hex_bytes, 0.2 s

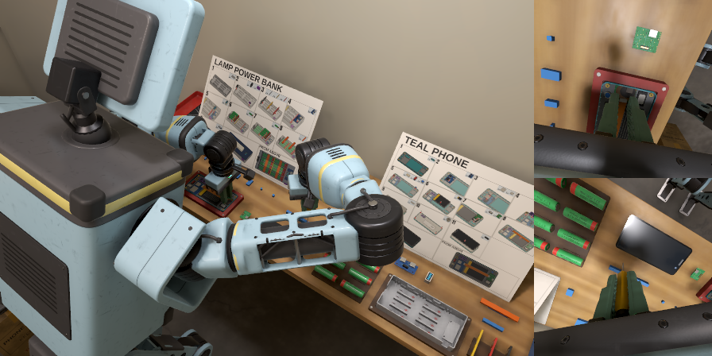R 101 936 724, 0 100 1, -100 0 -8, 13. L -135 1042 860, 0 100 0, -58 0 -81, 13. Base. Camera 1075, -1 75 67, 100 1 0

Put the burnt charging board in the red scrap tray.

800800800800800800FFD801800818800800800E14800800800
